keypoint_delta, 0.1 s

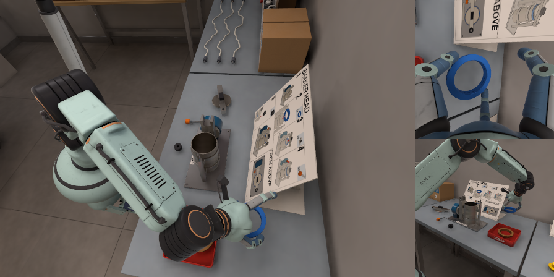R 69 586 169, 57 75 34, 76 -34 -55, 112, tips 0 -59 147, 62 36 147, -53 31 147. Camera 731, -8 81 58, 100 9 0

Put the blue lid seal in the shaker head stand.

R475468523491498500493503517t500501500i500500500m502499500
